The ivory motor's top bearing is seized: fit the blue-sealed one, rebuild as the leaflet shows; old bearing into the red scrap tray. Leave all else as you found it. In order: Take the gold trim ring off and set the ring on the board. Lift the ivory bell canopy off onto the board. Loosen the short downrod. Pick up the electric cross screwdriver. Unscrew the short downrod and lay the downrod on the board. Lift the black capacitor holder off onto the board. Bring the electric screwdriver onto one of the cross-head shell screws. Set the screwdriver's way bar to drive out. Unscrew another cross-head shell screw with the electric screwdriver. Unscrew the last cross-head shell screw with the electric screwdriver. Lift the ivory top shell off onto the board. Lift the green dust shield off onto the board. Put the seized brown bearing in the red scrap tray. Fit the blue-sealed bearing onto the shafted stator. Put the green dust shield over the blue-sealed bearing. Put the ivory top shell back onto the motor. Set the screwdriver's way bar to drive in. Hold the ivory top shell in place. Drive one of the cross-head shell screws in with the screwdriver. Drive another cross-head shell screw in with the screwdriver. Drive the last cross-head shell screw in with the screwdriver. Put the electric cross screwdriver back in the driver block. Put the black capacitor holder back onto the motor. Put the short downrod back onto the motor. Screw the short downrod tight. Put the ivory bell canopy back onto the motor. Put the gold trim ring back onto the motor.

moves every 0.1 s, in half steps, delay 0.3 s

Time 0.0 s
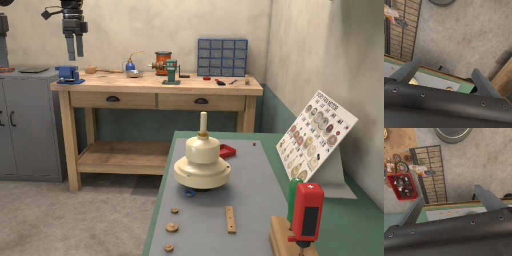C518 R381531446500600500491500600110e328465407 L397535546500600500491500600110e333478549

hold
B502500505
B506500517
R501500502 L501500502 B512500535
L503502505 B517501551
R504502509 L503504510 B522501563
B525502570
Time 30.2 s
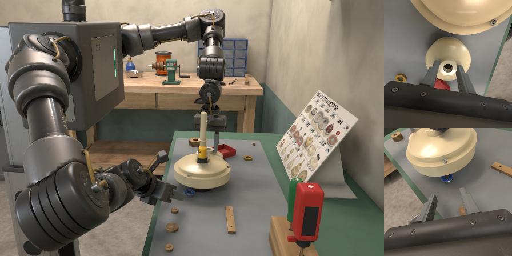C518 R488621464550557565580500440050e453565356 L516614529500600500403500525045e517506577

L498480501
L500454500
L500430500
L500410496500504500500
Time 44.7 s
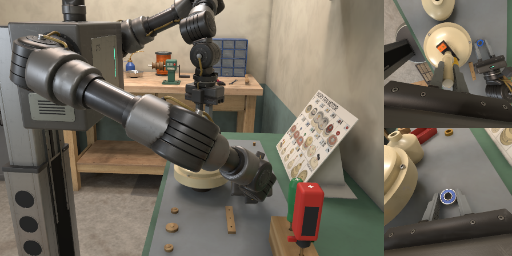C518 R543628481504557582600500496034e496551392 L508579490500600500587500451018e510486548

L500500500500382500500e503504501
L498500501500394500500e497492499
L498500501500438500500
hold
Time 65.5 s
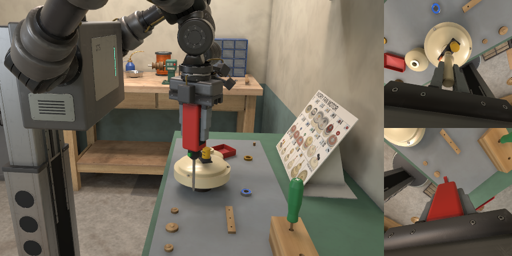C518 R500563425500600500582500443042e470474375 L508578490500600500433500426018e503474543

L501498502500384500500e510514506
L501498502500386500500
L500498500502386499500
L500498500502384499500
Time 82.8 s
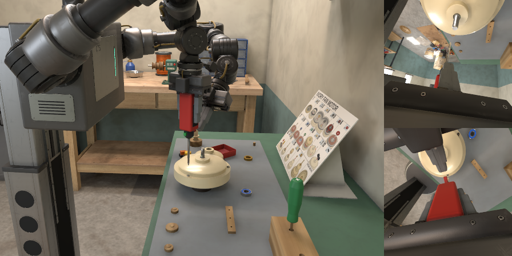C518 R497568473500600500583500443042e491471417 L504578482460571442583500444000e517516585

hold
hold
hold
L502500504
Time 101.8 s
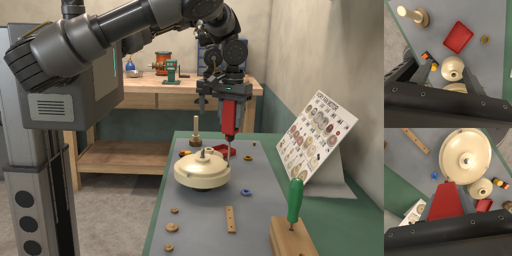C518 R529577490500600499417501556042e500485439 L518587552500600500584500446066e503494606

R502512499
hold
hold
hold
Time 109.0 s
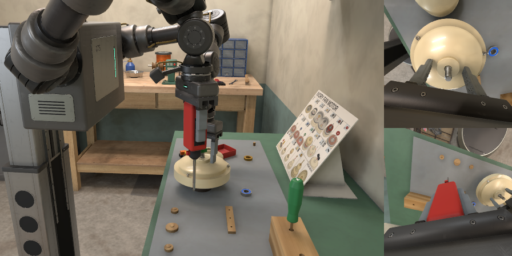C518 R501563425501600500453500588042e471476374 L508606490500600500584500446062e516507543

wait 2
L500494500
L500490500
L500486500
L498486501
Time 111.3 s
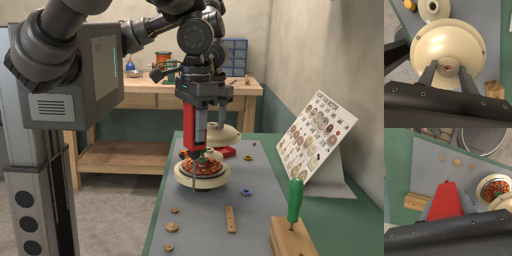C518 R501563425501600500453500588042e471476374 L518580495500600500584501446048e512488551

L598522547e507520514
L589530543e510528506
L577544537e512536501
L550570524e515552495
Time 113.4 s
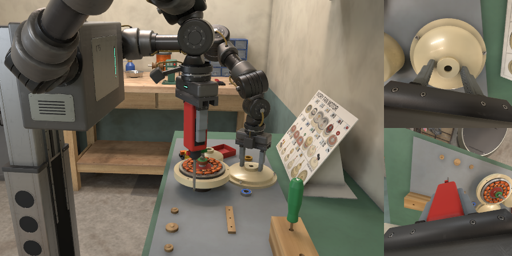C518 R501563425501600500453500588042e471476374 L551622511500600500584500446059e520520554

L500474500
L498450501
L498428501
L500408500
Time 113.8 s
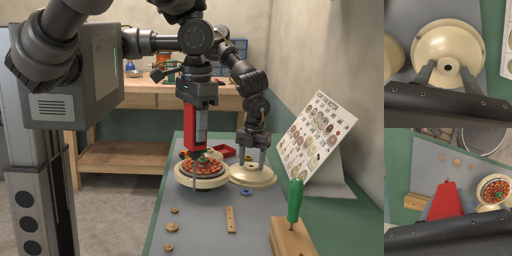C518 R501563425501600500453500588042e471476374 L552621511500600500584500446059e520520554

L497402499e488428508
L482414491e487432505
L462430483500500500494
L436460472
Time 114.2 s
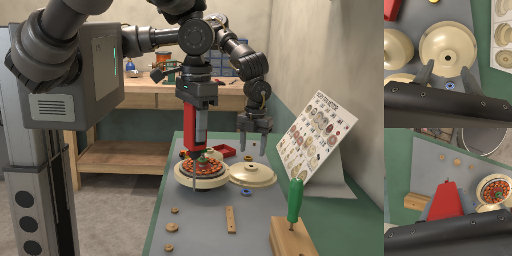C518 R501563426501600500453500588042e471476374 L551606511500600500584499446059e519511556

L420480462500500500491
L410494458
L405494454501500502496
L402496453
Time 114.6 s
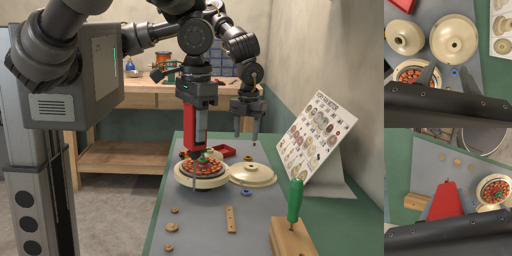C518 R501563425501600500453500588042e471476374 L542593507501600500584499446050e516499558

L406496456501500502497e494490465
L412496459
L424494464
L444496474
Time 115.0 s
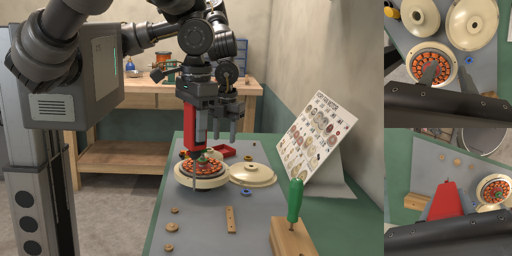C518 R501563425501600500453500588042e471476374 L523592497501600500585500447043e516498554

L465498484
L483500493498500501500
hold
hold
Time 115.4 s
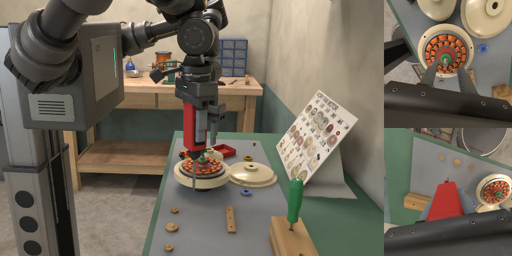C518 R501563425501600500453500588042e471476374 L509592491500600501585500447043e514497546

hold
L500512500
L500528500
L500550500
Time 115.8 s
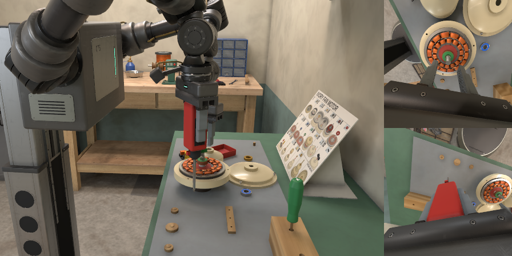C518 R501563426501600500453500588042e471476374 L508592490500600500585500447043e514497546

L501562502
L501554502
L498536501
L498516501
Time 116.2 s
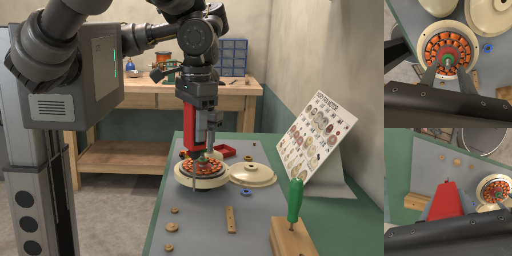C518 R501563425501600500453500588042e471476374 L508601490500600500585500447043e516504544

hold
hold
L500500500500500500478
hold
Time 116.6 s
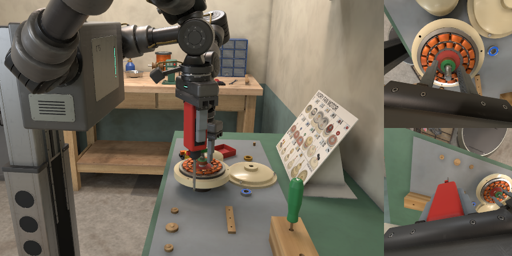C518 R501563425501600500453500588042e471476374 L508606490500600500585500447043e517508544

hold
hold
hold
hold
hold
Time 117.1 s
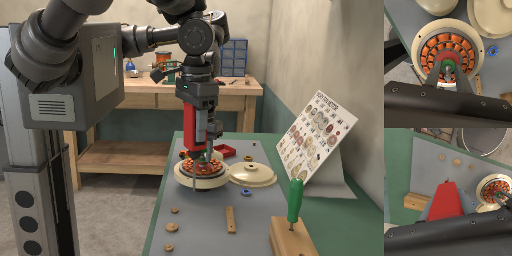C518 R501563425501600500453500588042e471476374 L508606490500600500585500447030e517508544

hold
L498488501
L498472501
L500450500e491456504
L499436503
L495432507500502500500
L488442517500504500500
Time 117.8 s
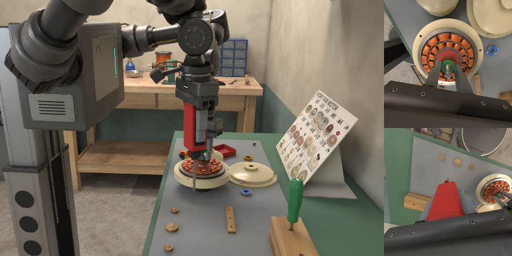C518 R501563425501600500453500588042e471476374 L508603490500600500585500447030e516506544

L481474534500508500500
L472508552500512500500
L463536568501518502500
L456548578501520502500
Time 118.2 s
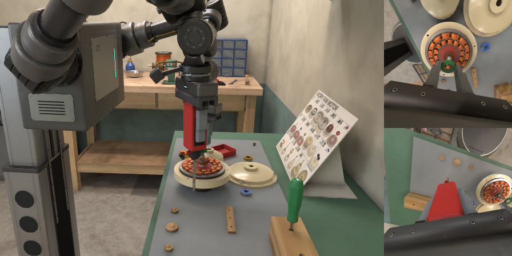C518 R501563425501600500453500588042e471476374 L507590492500600500584499446030e514496547

L455554583501520502500
L455556581500520500500e511538544
L459562574500518500500
L463570565500516500500
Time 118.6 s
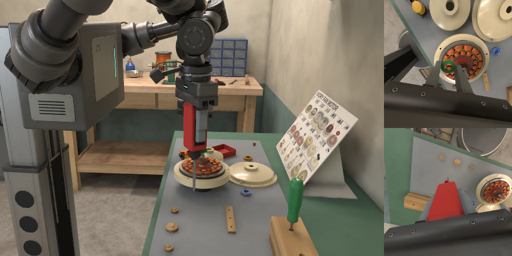C518 R501563425501600500453500588042e471476374 L500595504500600500577500436030e516499557

L475586544500510500500
L488596521502506499500
L498588505
L500570500
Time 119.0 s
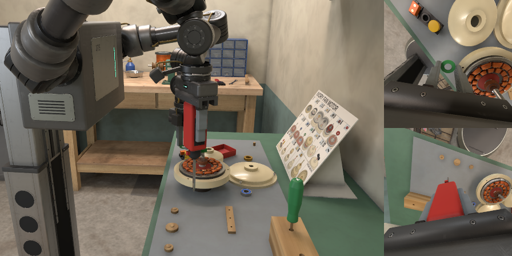C518 R501563425501600500453500588042e471476374 L492608519500600500568500427030e519509565

L499546498
L498528501e499524498
L498512501e503506501
hold
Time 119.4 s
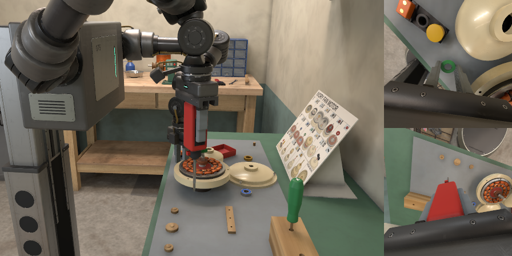C518 R501563425501600500453500588042e471476374 L491626522500600501566500425030e520526566

hold
L500500500
L500500500500500500512
hold
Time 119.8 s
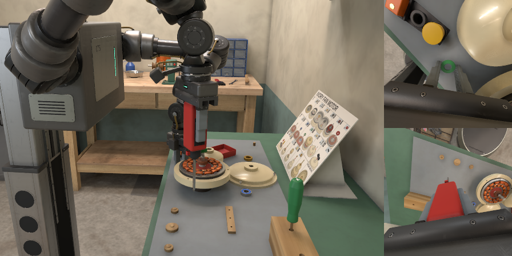C518 R501563426501600500453500588042e471476374 L490630522500600500566500425030e520529565

hold
hold
L500498500
L500488500
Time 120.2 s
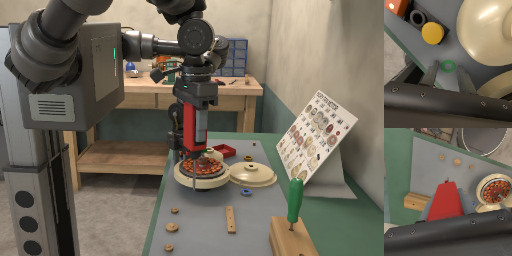C518 R501563426501600500453500588042e471476374 L491630522500600500566500425042e520529565

L498474501
L498448501
L500426500
L505408493500498500500e495410503
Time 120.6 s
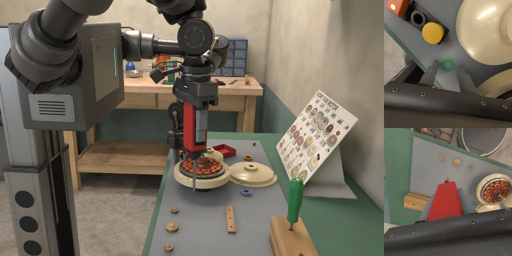C518 R501563425501600500453500588042e471476374 L491628522500600500566500425042e520529565

L511402481500494500503e489402492
L521410458500490500500e487412479
L530424440501486502504e487432469
L538432429501482502500e485444461
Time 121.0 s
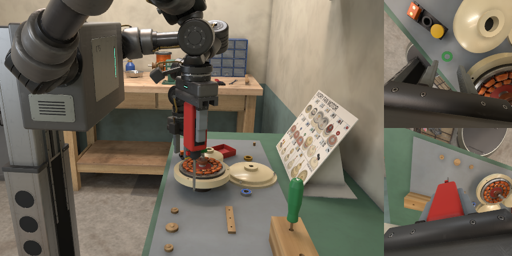C518 R501563426501600500453500588042e471476374 L491613521500600500567500426042e520516566

L541434426500482500500e485448461
L541434426500482500500e484452459
L538438429500482500504e483458457
L536448433499482498500
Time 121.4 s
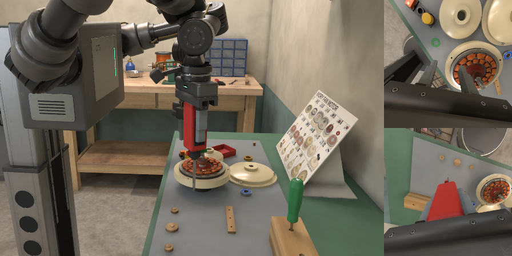C518 R501563425501600500453500588042e471476374 L498597509500600500575500434046e517500560

L531466442499484498500
L522500460500490500500
L513532478500494500500
L505542493
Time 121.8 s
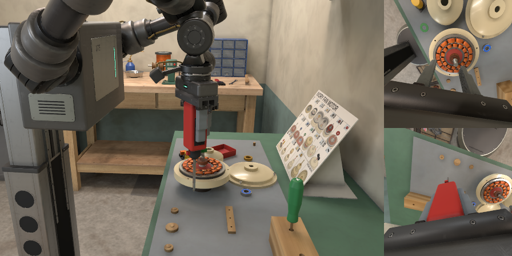C518 R501563425501600500453500588042e471476374 L506584493500600500583500445050e513491549

L502532499
L498518501
hold
L498500501
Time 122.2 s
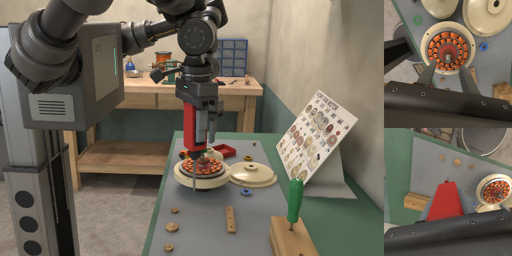C518 R501563425501600500453500588042e471476374 L508591490500600501585500447050e514496545

hold
hold
hold
L500508500
L500520500
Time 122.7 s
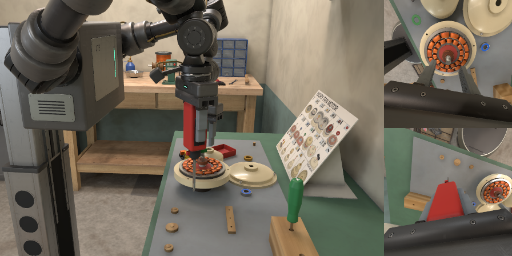C518 R501563425501600500453500588042e471476374 L508592490500600500585500447050e514497545

L501538502
L501554502
L501558502
L500552500e506536490
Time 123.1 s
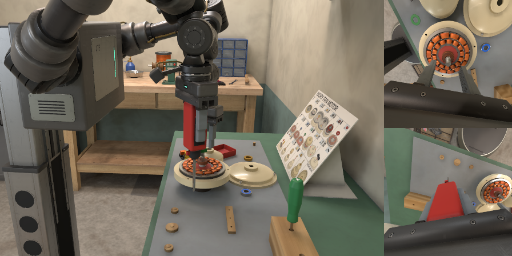C518 R501563425501600500453500588042e471476374 L508594490500600500585500447050e515498545

L500538500e504524494
L498524501e503516496
L498512501e502510499
Le501502502
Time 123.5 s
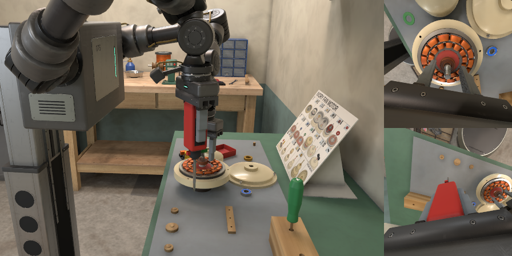C518 R501563426501600500453500588042e471476374 L508605490500600501585500447050e516506543

hold
hold
L500498500
L500498500500500500474
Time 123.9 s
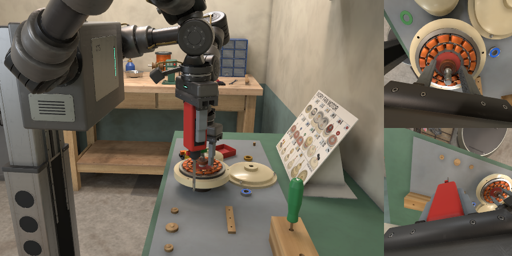C518 R501563425501600500453500588042e471476374 L508608490500600500585500447050e517509543

hold
hold
hold
hold
hold
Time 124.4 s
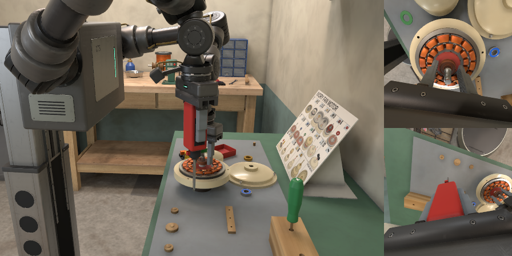C518 R501563425501600500453500588042e471476374 L508608490500600500585500447034e517509543

L500494500
L500480500
L500458500
L500434500
L498420501
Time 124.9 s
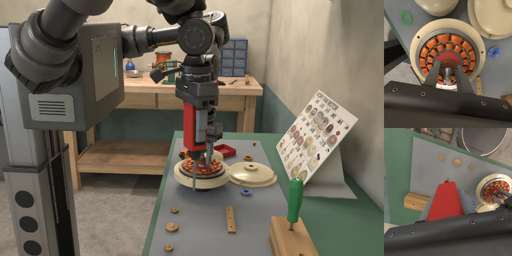C518 R501563425501600500453500588042e471476374 L508607490500600500585500447033e517508543

L499414503e485432519
L503428514500498500500
L509452531500492500500
L516488555500488500500
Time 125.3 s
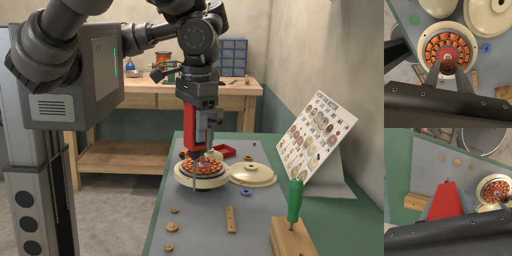C518 R501563425501600500453500588042e471476374 L508591490500600500585500447033e514497546

L524520575501484502500
L527542589501480502500
L529550597500476500500
L530552599500476500500e506532593
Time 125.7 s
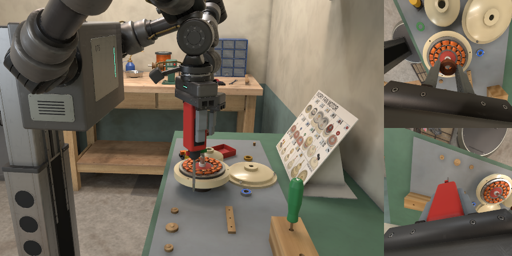C518 R501563425501600500453500588042e471476374 L511586498501600500588499452033e514492553

L529552602500476500500
L531550601500478500500
L531550601500478500500
L531550601502476499500
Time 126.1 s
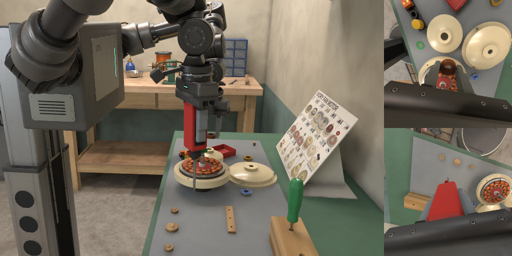C518 R501563426501600500453500588042e471476374 L518598520500600500595500469033e516501575

L531552601502476499500
L528548596499478498500e478530576
L525546590499480498500
L522536574499482498500
